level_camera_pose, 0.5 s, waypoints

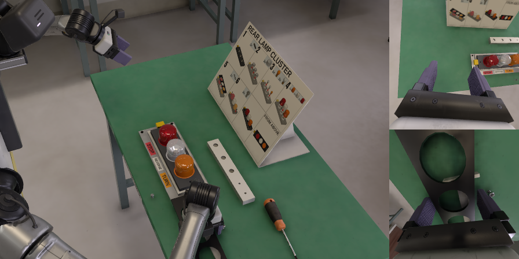R 30 1135 743, -2 100 6, 94 0 35, 89. L -218 917 1285, 71 69 14, 19 0 -98, 66. Base. Camera 1979, 1 70 71, 100 -1 0
R507784436498600506594500535089 L445729571571569514519500402066 B500500500

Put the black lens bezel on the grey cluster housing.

R507784436498600506594500535080
